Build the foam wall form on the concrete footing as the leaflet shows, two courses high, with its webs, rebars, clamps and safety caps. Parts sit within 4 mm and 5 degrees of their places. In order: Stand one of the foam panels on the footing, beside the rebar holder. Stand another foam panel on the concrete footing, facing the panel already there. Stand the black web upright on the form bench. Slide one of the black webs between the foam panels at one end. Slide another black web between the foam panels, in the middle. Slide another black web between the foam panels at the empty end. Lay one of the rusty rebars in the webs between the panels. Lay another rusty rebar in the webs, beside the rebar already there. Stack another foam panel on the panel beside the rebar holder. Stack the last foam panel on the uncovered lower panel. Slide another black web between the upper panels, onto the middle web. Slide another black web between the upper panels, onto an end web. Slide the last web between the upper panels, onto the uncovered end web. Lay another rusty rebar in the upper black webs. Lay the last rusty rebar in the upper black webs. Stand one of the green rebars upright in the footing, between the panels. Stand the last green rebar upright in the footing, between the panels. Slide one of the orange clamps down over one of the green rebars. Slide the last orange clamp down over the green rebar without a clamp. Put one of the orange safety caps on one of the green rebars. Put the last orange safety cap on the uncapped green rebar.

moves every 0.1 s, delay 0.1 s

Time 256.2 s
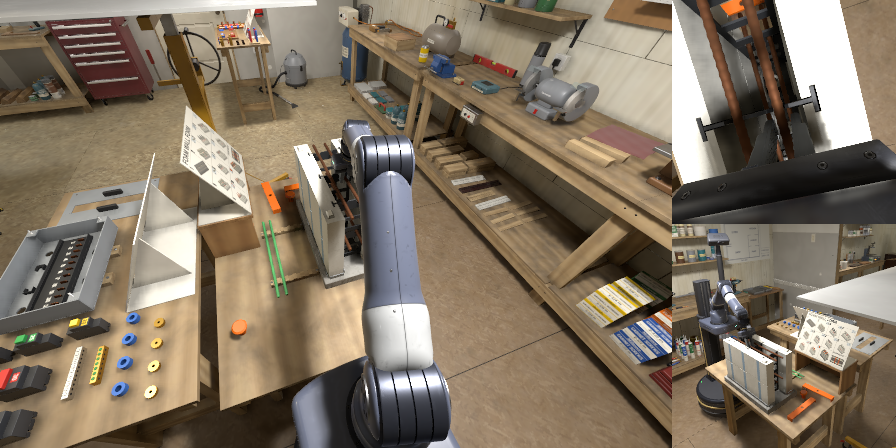C547 R508648447489595530594500534020e522565349 E480547

R500478498
R496478495
R491482489500500499500
R483486479
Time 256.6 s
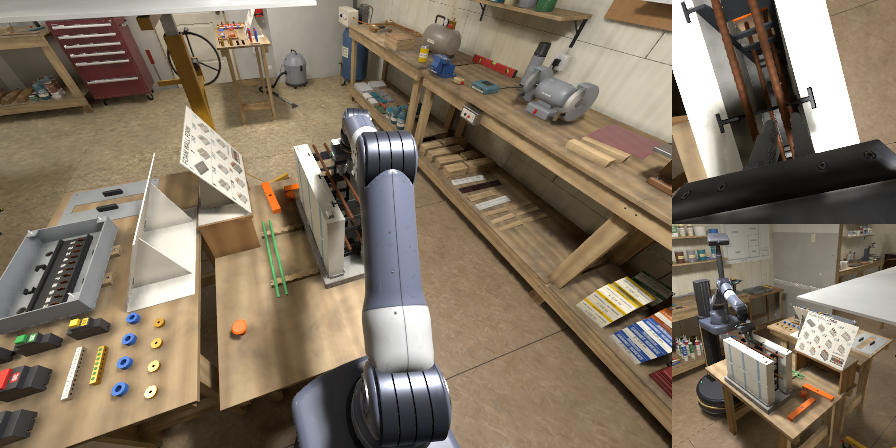C547 R507640445489595530594500534020e521561345 E480547

R476489471501500499500
R470494464501500499500
R467498461501500499500
R467500461500500498500
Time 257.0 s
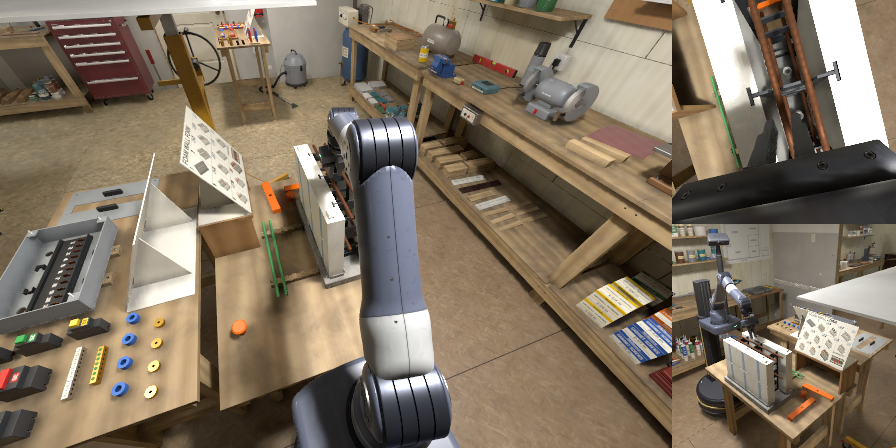C547 R498636434491594532594498534020e517552337 E480547

R466502460500500498500
R467504460
R467504460501500499500
R467506460
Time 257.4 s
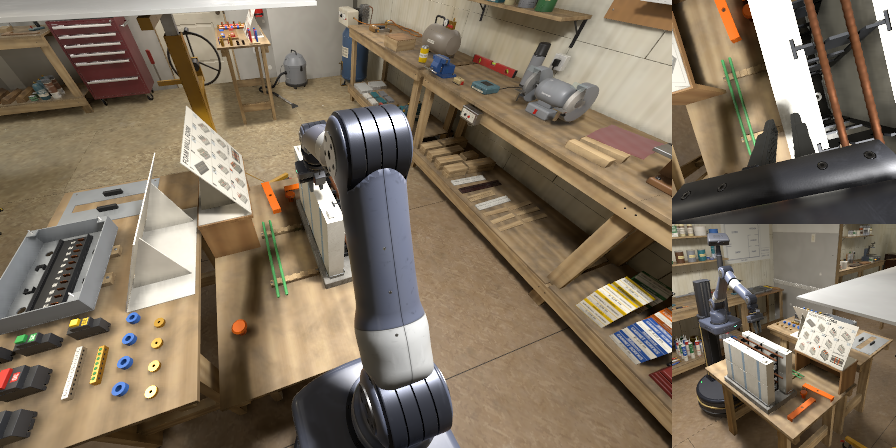C547 R481638415493594533594495534020e509542323 E480547

R467508460500500498500
R468512462500500498500
R468517463501500499500
R471522465501500499500
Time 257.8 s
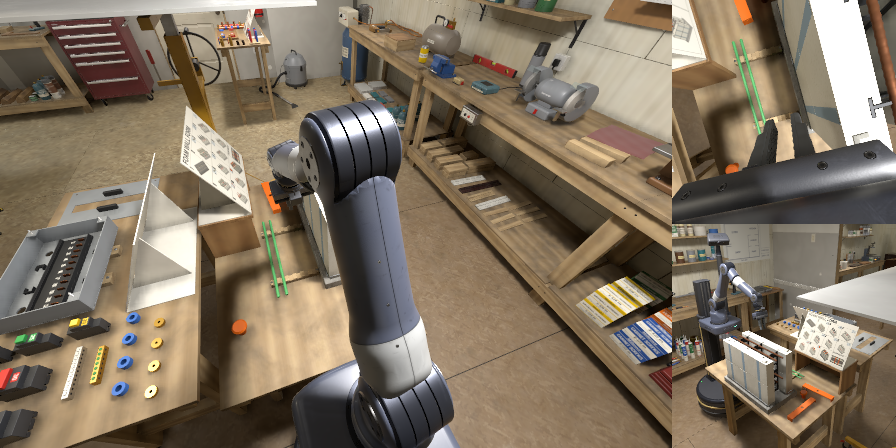C547 R466642398496594534594492533020e503540316 E480547

R473526467501500498500
R475532470
R478536473500500499500
R481541476500500498500
